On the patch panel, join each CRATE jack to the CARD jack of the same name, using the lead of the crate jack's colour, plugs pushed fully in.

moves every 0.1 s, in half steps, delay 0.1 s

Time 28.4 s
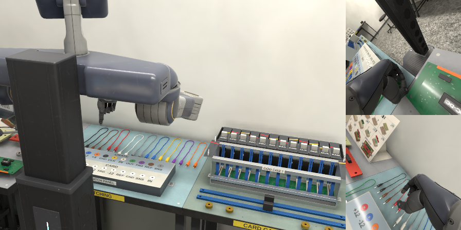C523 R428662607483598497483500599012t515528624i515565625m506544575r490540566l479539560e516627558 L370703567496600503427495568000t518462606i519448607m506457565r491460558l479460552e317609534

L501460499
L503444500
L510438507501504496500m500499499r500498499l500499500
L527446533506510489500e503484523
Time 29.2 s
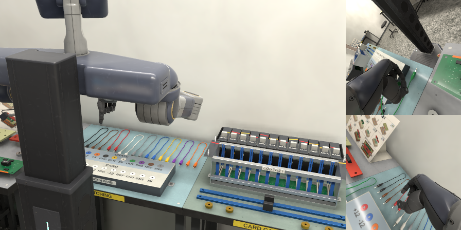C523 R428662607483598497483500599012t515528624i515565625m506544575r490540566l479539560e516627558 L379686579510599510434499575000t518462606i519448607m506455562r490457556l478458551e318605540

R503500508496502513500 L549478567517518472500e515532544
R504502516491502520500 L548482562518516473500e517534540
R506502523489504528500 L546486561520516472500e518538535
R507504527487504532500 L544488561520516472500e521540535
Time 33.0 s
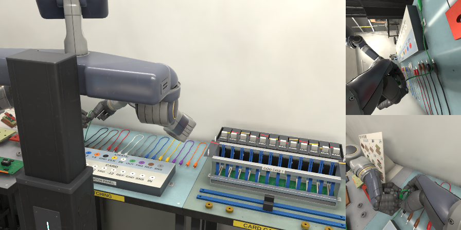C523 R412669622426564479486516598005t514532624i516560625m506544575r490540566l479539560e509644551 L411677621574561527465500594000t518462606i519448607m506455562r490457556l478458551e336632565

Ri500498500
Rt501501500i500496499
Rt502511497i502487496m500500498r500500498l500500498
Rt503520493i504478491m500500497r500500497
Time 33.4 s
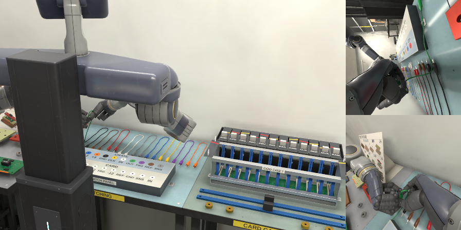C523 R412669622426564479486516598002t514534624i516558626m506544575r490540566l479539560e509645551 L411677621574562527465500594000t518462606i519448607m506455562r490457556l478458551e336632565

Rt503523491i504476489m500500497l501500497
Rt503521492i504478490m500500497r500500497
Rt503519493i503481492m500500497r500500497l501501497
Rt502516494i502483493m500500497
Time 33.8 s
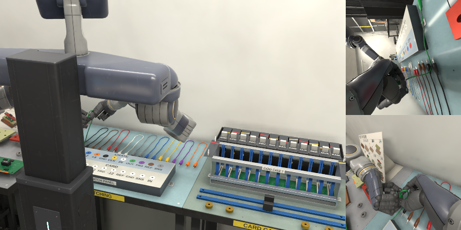C523 R412669622426564479486516598000t514536624i517556625m506544571r491540562l479539557e509645551 L411677621574562527465500594000t518462606i519448608m506455562r490457556l478458551e336632565

Rt502514495i502484494m500500497r499500497l500500498
Rt502512496i502487495m500500497l500500498
Rt501510497i501488496m500500497r500500497l500500498
R503498497t502508498i502490497m500500497r500501497l500501498
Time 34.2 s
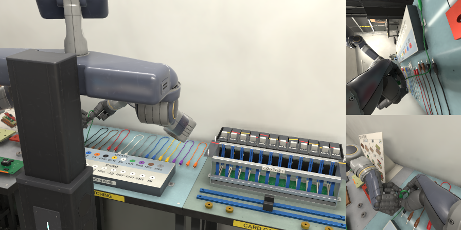C523 R412669622426564479486516598000t514536624i516556625m506544567r490540559l479540554e509645551 L411677621574562527465500594000t518462606i519448608m506455562r490457556l478458551e336632565

Rt501507498i501491497m500500497l500501498
Rt501506499i501493498m500501498
Rt501505499i500494498m500501500r500501500
Rt501504499i501495499m500500502r500501502l500500501
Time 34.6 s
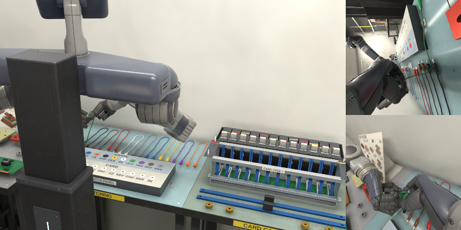C523 R412669622426564479486516598001t514534624i516556626m506545564r490541557l478541552e509645551 L411677621574562527465500594000t518462606i519448608m506455562r490457556l478458551e336632565

Rt502511497i502488496m500499503r500500503l501499502
Rt503520493i504480492m500499502r500500502
Rt504526489i505474487m500500499r500501499l501500500
Ri503474487m500501498l500501499
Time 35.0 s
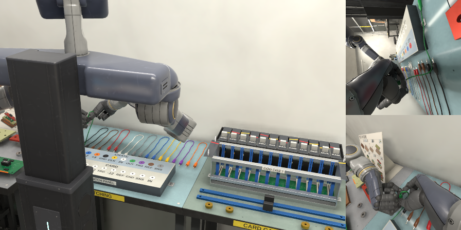C523 R412669622426564479486516598000t514536624i521556626m506544567r490541559l479540554e509645551 L411677621574562527465500594000t518462606i519448608m506455562r490457556l478458551e336632565

Rm500500497r500501498l500501498
Rm500501498r499501498
hold
hold
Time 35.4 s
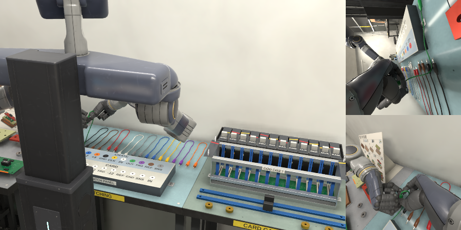C523 R412669622426564479486516598000t512536624i517555626m506545564r490543557l478541552e509645551 L411677621574562527465500594000t518462606i519448608m506455562r490457556l478458551e336632565

Ri504475488m500500499
Rt505516494i502484492m500500502r500499502l500500501
Rt503501499i499500498m500500504r500499503l500499503
Rt503493501i499509500m500499506r500498505l501498507
Rt503491501i499510500m500499508l501498506
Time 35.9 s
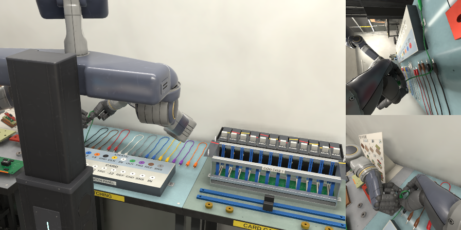C523 R412669622426564479486516598000t513536624i516556625m506545565r490542558l478541553e509645551 L411677621574562527465500594000t518462606i519448608m506455562r490457556l478458551e336632565

Rt502491501i499510501
Ri499505500m500499504r500500502l500500502
Ri500501500m500500502r500500502
Rt501495501i500499500l500500501
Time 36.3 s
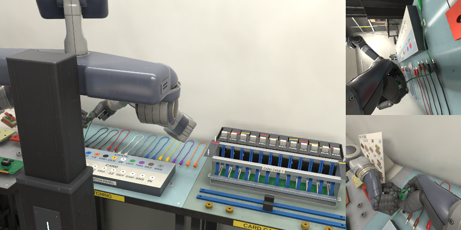C523 R412669622426564479486516598011t515529624i515567626m506544573r490541562l479539558e509645551 L411677621574562527465500594000t518462606i519448608m506455562r490457556l478458551e336632565

Rr500500502
hold
Rr500500502
hold
Rr500499501
Rt502495501
Rt501503501i500495500
R497498494t501504500
Rt500505500i500494500
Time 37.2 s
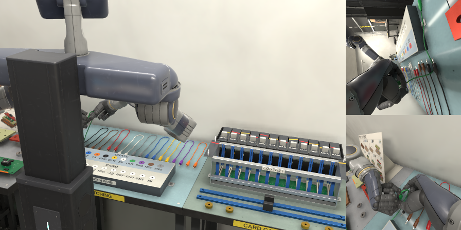C523 R412669622426564479486516598011t515528624i515565626m506544574r490540566l478539559e509645551 L410677621574561527465500594000t518462606i519448608m506455562r490457556l478458551e336632565

R499500496t501505500i501495500
Rt501507498i501493498r500500499
Rt501503500i500497500r500501500
Rt501507498i501492498m500500499r500500499
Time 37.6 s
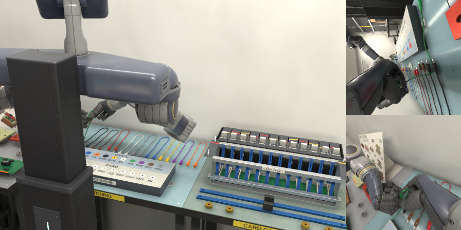C523 R412669622426564479486516598002t514535624i516559626m506544574r490540566l478539559e509645551 L411677621574561527465500594000t518462606i519448608m506455562r490457556l478458551e336632565

Rt502515495i503484494m500500497r500500497l501500498
Rt503523491i505476489r500500497
Rt502518493i503481492m500500497r500500497l501501497
Rt502515495i503484494m500500497r500500497l501501497
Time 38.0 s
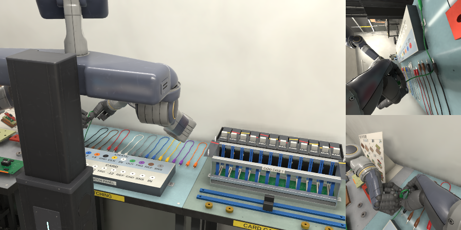C523 R412669622426564479486516598000t514536624i516557625m507544572r490540564l479539558e509645551 L411677621574562527465500594000t518462606i519448608m506455562r490457556l478458551e336632565

Rt502514496i502486495m500500497
Rt502512496i502487495m500500497r500500497l500500498
Rt502510497i502489496m500500497r500501497l500500498
Rt503516495i503483494m500500497l500500498
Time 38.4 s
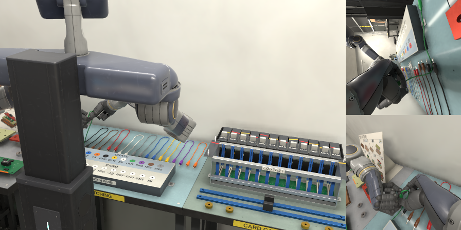C523 R412669622426564479486516598000t514536624i516557625m507544568r490540560l479540555e509645551 L411677621574562527465500594000t518462606i519448608m506455562r490457556l478458551e336632565

Rt504524490i505476489m500500497r500501498l500501498
Rt504525489i505475488m500500497r500501498l500501498
Ri505475488
Rm500501498l500501499
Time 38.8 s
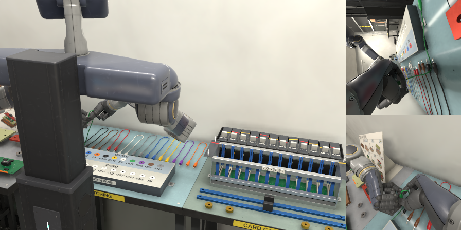C523 R412669622426564479486516598000t514537624i516557625m507544564r490541557l478541552e509645551 L411677621574562527465500594000t518462606i519448608m506455562r490457556l478458551e336632565

Rr500501499l500501499
hold
Rt504527488i506472486 Lt500498499i500503498
Rt504528487i506471485r499501499 Lt500501500i500501500
Lt500502500i500498500
Lt500503500i500497500
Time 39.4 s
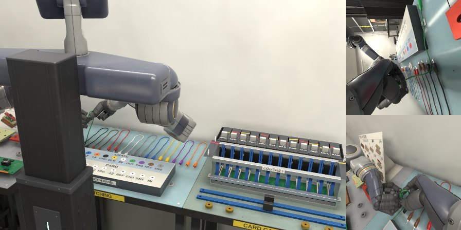C523 R412669622426564479486516598000t514537624i516556625m507545563r490542556l478542551e509645551 L411677621574562527465500594000t518462606i519448608m506455562r490457556l478458551e336632565

Lt500504500i499495500
Lt500505501i499492500m500501503r500501502l500501501
Lt500503500m500501506r500500504l500500503
Lr500501503l500501504
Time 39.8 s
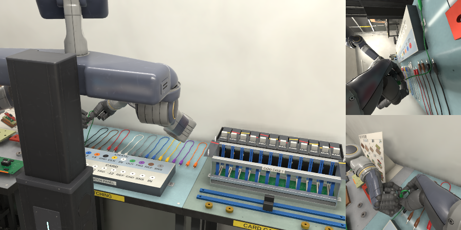C523 R412669622426564479486516598000t514537624i516556625m507545563r489543556l478542551e509645551 L411677621574562527465500594002t518466606i518443608m506455563r490457556l478458551e336632565

Lm500500506r500502506l501503504
Lm500500506r500502505l501502505
Lr500500504
Lr500500502
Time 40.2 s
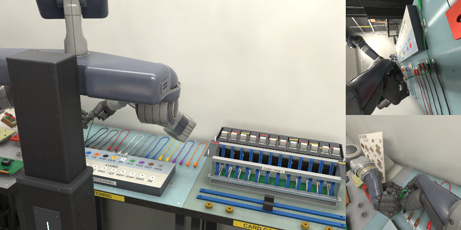C523 R412669622426564479486516598000t514537624i516556625m507545563r489543556l478542551e509645551 L411677621574562527465500594005t518468606i518438608m506456570r490460563l478461556e336632565

L496494496t500500501m500500503r500500502l500500502
L484484493
L470470487
L463456483
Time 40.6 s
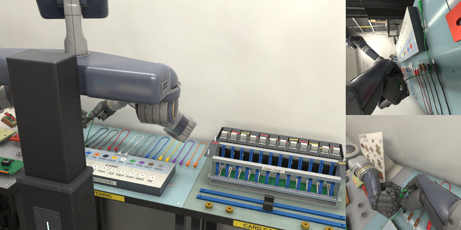C523 R412669622426564479486516598000t514537624i516556625m507545563r489543556l478542551e509645551 L409676621574562527465500594005t518468606i518438608m506456574r490459565l478461560e335631564

L463452483e479476484
L473460487e483474491
L484476490e492486497
L494490494e499496501
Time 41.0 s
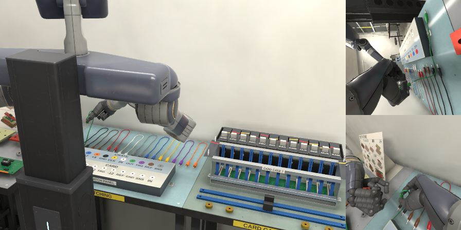C523 R412669622426564479486516598000t514537624i516556625m507545563r489543556l478542551e509645551 L401667618574562527465500594005t518468607i518438608m506456575r490459566l478461560e330627560

Le501498504
hold
hold
hold
L499500490497496506500
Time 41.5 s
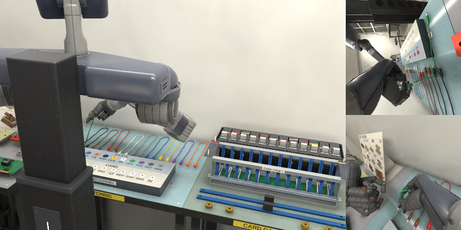C523 R412669622426564479486516598000t514537624i516556625m507545563r489543556l478542551e509645551 L400666617574562527465500594005t518468607i518438608m506456575r490459566l478461560e330626559

L494504480494490511500
L489508469491484517500
L486512460489480523500
L486514458486478525500
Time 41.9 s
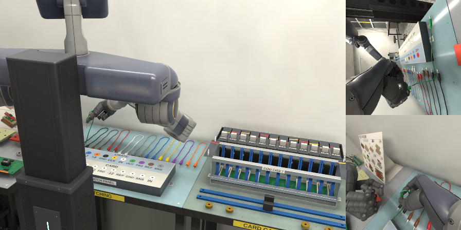C523 R412669622426564479486516598000t514537624i516556625m507545563r489543556l478542551e509645551 L399667614567568529459501591005t518468607i518438608m506456575r490459566l478461560e327625555

L485514456484476527500
L485516456483476525500e480470469
L483518455483476523500
L483518455483476523500
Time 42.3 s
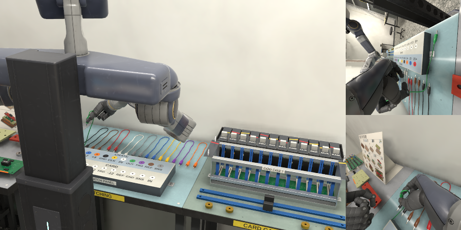C523 R412669622426564479486516598000t514537624i516556625m507545563r489543556l478542551e509645551 L394671605547583531443502582005t518468607i518438608m506456575r490459566l478461560e322620547

L483520455482476521500
L483522455480474520500e489476475
L482522453480474520500
L482524450480474520500
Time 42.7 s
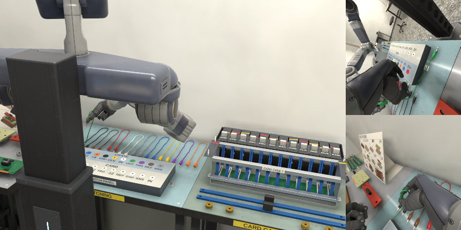C523 R412669622426564479486516598000t514537624i516556625m507545563r489543556l478542551e509645551 L390677595527593525428502569005t518468607i518438608m506456575r490459566l478461560e319615540

L482526450480472517500m500500499
L480528449480472514500e493488467
L479532448479472513500e494490469
L480532449480470511500e496492467
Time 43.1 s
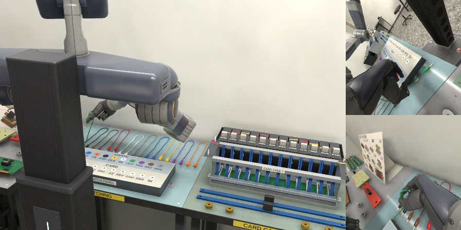C523 R412669622426564479486516598000t514537624i516556625m507545563r489543556l478542551e509645551 L385683584510598515415501553005t518468607i518438608m507456574r490459566l478461560e318612533

L480530452482472510500e496494465
L485524462486478506500e499498473
L490516473490486504500e499496484
L496508484494492503500
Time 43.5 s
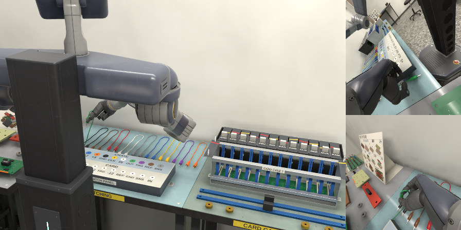C523 R412669622426564479486516598000t514537624i516556625m507545563r489543556l478542551e509645551 L380690574502600502406501534005t518468607i518438608m507456574r490459566l478461560e317611526

L500502494499498501500
hold
L501498499
hold
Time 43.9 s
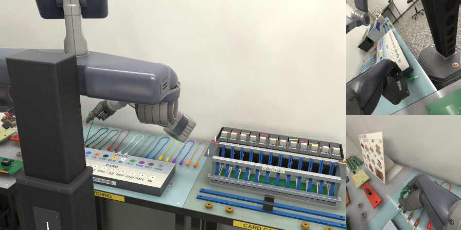C523 R412669622426564479486516598000t514537624i516556625m507545563r489543556l478542551e509645551 L379691572500600500405500531005t518468607i518438608m507456574r490459566l478461560e317610525

hold
L501498496500508500500
L501498493503516500500
L503498492504524499500
L504500490504532499500
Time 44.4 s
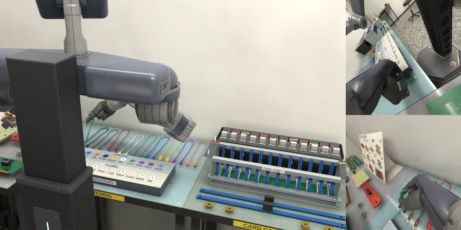C523 R412669622426564479486516598000t514537624i516556625m507545563r489543556l478542551e509645551 L379691572500600501408500539005t518468607i518438608m507456574r490459566l478461560e317610526

L506500489504536499500
L504498487503538497500e503496534
L504498487503538497500
L504500487503538497500
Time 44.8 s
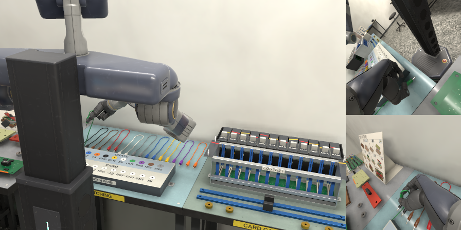C523 R412669622426564479486516598000t514537624i516556625m507545563r489543556l478542551e509645551 L380691570503600503420500560005t518468607i518438608m507456574r490459566l478461560e317611531

L504500487504538496500
L504498487504538496500
L504498487504538496500e504494530
L504498487504538496500
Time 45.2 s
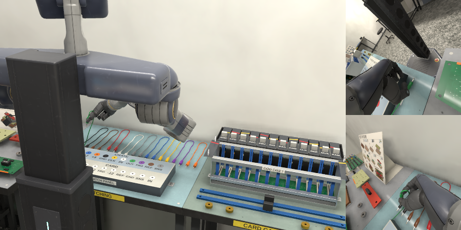C523 R412669622426564479486516598000t514537624i516556625m507545563r489543556l478542551e509645551 L381691567507600505443500582005t518468607i518438608m507456574r490459566l478461560e318611537

L504498487503538494500
L504498487503536494500
L504498487501536493500
L501500487501536493500
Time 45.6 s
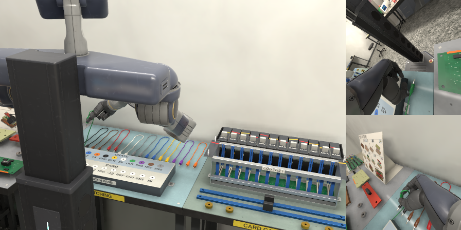C523 R412669622426564479486516598000t514537624i516556625m507545563r489543556l478542551e509645551 L382691565513599504469500595005t518468607i518438608m507456574r490459566l478461560e319610542

L503500489501538493500e507498527
L504498487500538494500e508496531
L503498489500538494500e507498527
L503500489501536493500e508496525
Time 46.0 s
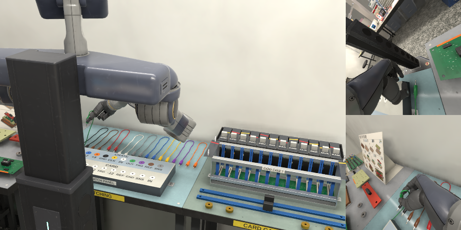C523 R412669622426564479486516598000t514537624i516556625m507545563r489543556l478542551e509645551 L382691563519598500497500600005t518468607i518438608m507456574r490459566l478461560e321610547

L504500487500536492500e510496527
L503500489499536493500e508500525
L501512490500530494500
L503528492500520497500
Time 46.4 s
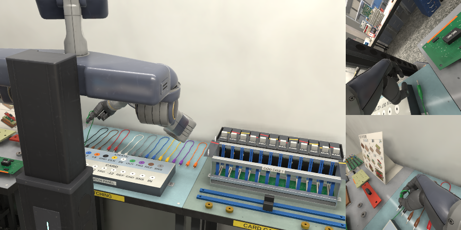C523 R412669622426564479486516598000t514537624i516556625m507545563r489543556l478542551e509645551 L383691561524597494524500597005t518468607i518438608m507456574r490459566l478461560e322610553

L503536494499510499500
L503538497
L503532497
L501522499
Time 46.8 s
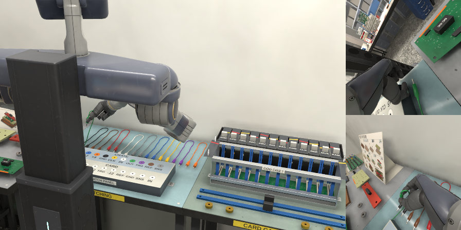C523 R412669622426564479486516598000t514537624i516556625m507545563r489543556l478542551e509645551 L383699560525597492531500595005t518468607i518438608m507456574r490459566l478461560e324615555

L501510499
hold
hold
Lr500501501
hold
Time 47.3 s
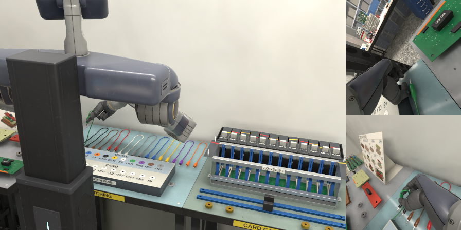C523 R412669622426564479486516598000t514537624i516556625m507545563r489543556l478542551e509645551 L383701560525597492531500595005t518468607i518438608m507456574r490460566l478461560e325617556

hold
L490504504501500501500
L477506508
L467506513
L465502513
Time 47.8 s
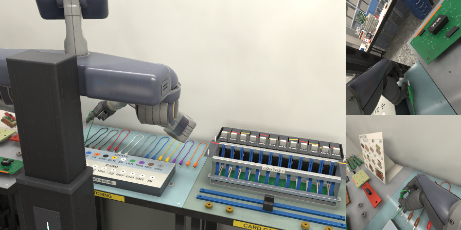C523 R412669622426564479486516598000t514537624i516556625m507545563r489543556l478542551e509645551 L380702561525597493531499595005t517468607i518438608m507456574r490460567l478461560e324616554

L467492510
L475480506500500503500t501500500e494476494
L490462501501496507500e496466501
L503450500503488508500
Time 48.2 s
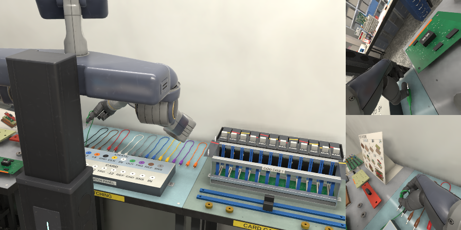C523 R412669622426564479486516598000t514537624i516556625m507545563r489543556l478542551e509645551 L374699563523597493531500595005t518468607i518438608m507456574r490460566l478461560e322612552

L506464503501476507500
L504484507500466506500
R500498497 L501496510500462506500
L501498510501462504500
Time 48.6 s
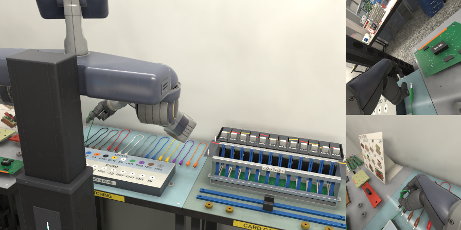C523 R412669622426564479486516598000t514537624i516556625m507545563r489543556l478542551e509645551 L375693565519598498511500599005t518468607i518438608m507456574r490460566l478461560e321608549

L501496507501462504500
L503496508500462506500e494498483
L501496510499462507500
L501498510499464507500
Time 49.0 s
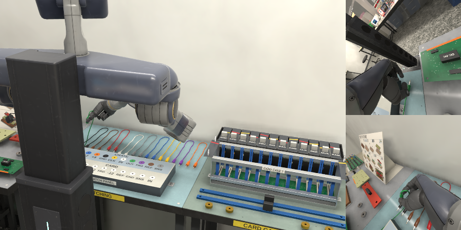C523 R412669622426564479486516598000t514537624i516556625m507545563r489543556l478542551e509645551 L374692568514599503482500598005t518468607i518438608m507456574r490460566l478461560e319609544

L501498510499464507500
L501496510499462507500
L500496508497462506500e496496484
L500496508497462506500
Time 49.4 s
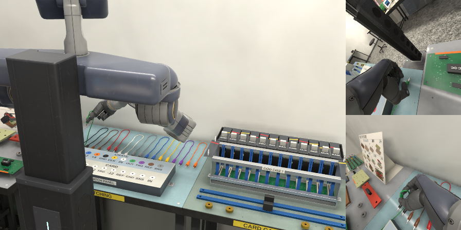C523 R412669622426564479486516598000t514537624i516556625m507545563r489543556l478542551e509645551 L374692570508600504455500589005t518468607i518438608m507456574r490460566l478461560e319609541

L501496510497464506500
L501496510497464503500
L500496508497462503500
L500498508496462504500e496496482
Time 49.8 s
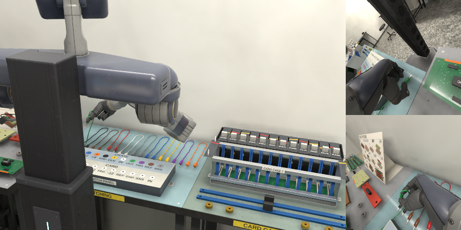C523 R412669622426564479486516598000t514537624i516556625m507545563r489543556l478542551e509645551 L374691572504600503435500576005t518468607i518438608m507456574r490460566l478461560e318609537

L501498510496464504500
L501496510497466503500
L501496507499472501500
L501498501499482501500
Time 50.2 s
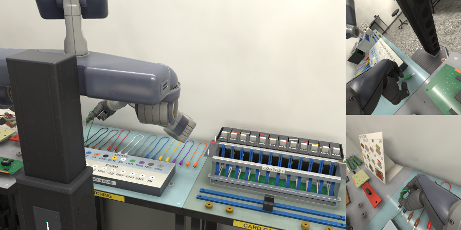C523 R412669622426564479486516598000t514537624i516556625m507545563r489543556l478542551e509645551 L374691575500600501415500552005t518468607i518438608m507456574r490460566l478461560e317609533

L501498499500490500500
L501498499
hold
hold
hold
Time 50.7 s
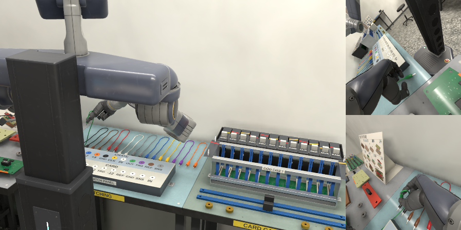C523 R412669622426564479486516598000t514537624i516556625m507545563r489543556l478542551e509645551 L374691576500600500411500547005t518468607i518438608m507456574r490460566l478461560e317610531

L501498490500508500500
L503496483499516499500
L506492475497524497500
L507492470496532496500e501492521
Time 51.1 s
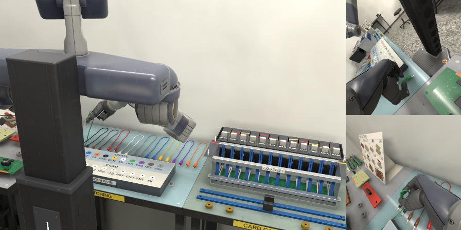C523 R412669622426564479486516598000t514537624i516556625m507545563r489543556l478542551e509645551 L374690573501600499416501554005t518468607i518438608m507456574r490460566l478461560e317610531

L509498469494534494500e503498525
L509506472494530494500e503504523
L504522482497518497500
L500536492
